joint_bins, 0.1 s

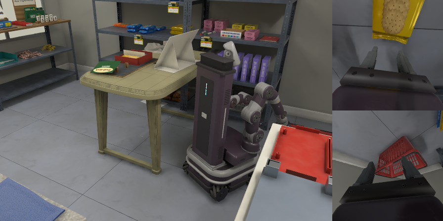R joints 5 -19 34 128 -2 9 2, 378 -221 373, 47 -5 -88, 10 99 0, 74. L joints 1 73 9 53 0 45 19, 588 202 110, 0 0 -100, -35 94 0, 55. Torso joints 47. Base. Camera -1214 -1133 1370, 48 75 -45, 84 -54 1

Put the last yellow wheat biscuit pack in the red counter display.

128 128 128 128 128 128 128 202 128 140 125 117 128 129 128 150 128 128 128 128
